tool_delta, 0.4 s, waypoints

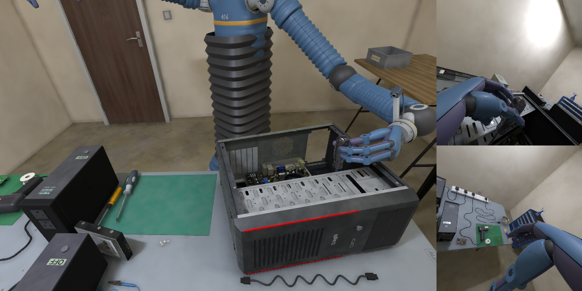R -557 -28 948, 0 100 0, -76 0 -65, 116, tips 15 -27 139, 23 111 142, 6 111 142, -11 112 137. L 285 360 495, -97 21 15, 17 8 98, 30, tips 15 -21 145, 24 -66 142, 6 -65 142, -9 -36 58. Camera 598, -5 55 83, 100 9 0

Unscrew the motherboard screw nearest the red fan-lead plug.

R500500500500500500500 L504498501500500500484t501485500i499510497m500509496r500500500
